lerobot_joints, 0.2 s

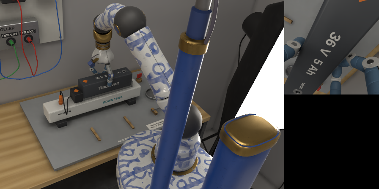R joints -29 40 -34 91 22 59 -16, 557 37 986, -3 -4 -100, 100 7 -3, 42, tips 0 -54 145, 3 15 139, -8 15 140. Torso joints 582. Base. Camera -475 548 1797, 65 -46 -61, -50 -86 11
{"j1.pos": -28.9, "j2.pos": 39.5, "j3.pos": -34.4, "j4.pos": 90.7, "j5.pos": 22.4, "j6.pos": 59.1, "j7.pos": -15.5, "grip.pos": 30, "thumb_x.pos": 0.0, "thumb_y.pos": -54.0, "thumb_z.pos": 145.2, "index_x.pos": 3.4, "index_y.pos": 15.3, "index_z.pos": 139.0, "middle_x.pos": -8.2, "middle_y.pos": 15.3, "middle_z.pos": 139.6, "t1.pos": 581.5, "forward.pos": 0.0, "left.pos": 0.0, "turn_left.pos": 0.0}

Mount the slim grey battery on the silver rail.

{"j1.pos": -29.0, "j2.pos": 39.6, "j3.pos": -34.4, "j4.pos": 90.9, "j5.pos": 22.5, "j6.pos": 58.7, "j7.pos": -15.3, "grip.pos": 31, "thumb_x.pos": 0.0, "thumb_y.pos": -56.0, "thumb_z.pos": 145.2, "index_x.pos": 3.6, "index_y.pos": 15.4, "index_z.pos": 138.6, "middle_x.pos": -8.8, "middle_y.pos": 15.4, "middle_z.pos": 139.2, "t1.pos": 581.3, "forward.pos": 0.0, "left.pos": -0.1, "turn_left.pos": 0.0}
